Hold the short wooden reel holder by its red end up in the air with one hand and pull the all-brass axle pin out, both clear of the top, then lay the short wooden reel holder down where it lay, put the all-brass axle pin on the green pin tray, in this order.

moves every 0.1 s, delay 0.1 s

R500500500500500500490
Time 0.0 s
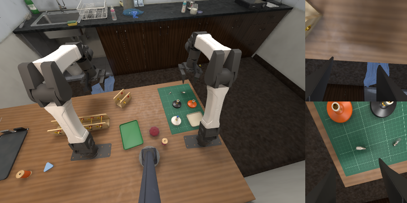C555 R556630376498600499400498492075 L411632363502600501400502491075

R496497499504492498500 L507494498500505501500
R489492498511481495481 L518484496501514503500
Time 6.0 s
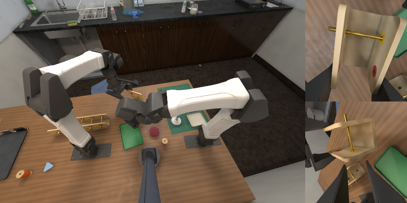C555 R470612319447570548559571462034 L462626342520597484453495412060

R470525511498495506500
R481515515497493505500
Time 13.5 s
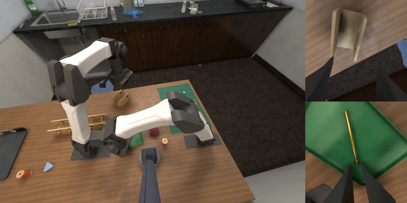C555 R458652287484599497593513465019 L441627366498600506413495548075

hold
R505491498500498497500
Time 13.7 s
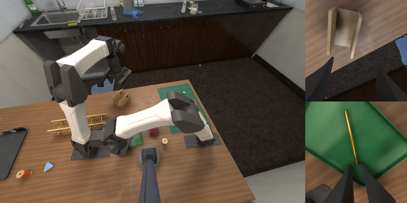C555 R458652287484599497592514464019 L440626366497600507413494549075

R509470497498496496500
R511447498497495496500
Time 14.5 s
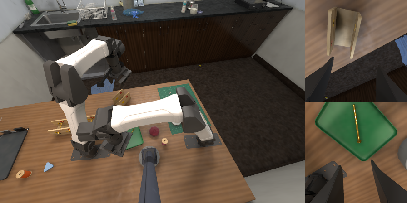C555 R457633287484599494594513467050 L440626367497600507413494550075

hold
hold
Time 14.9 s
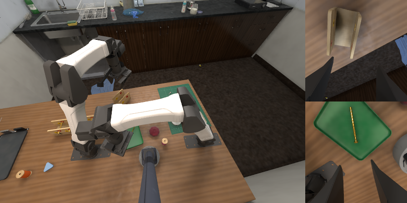C555 R458632287487599494594510467050 L440626367497600507413494550075

hold
R500495500
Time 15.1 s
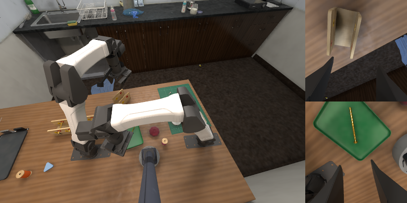C555 R459632287487599494594510468050 L440626367497600507413494550075

hold
hold
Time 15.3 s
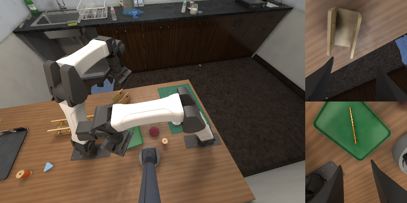C555 R459632287487599494594510468050 L440626367497600507413494550075

hold
hold
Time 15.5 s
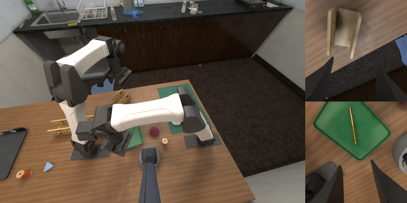C555 R459632287487599494594510468050 L440626367497600507413494550075

hold
hold
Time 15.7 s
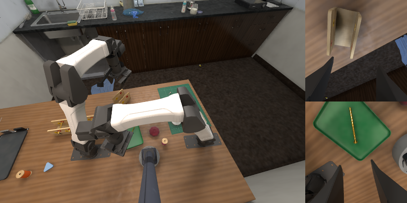C555 R459632287487599494594510468050 L440626367497600507413494550075

done
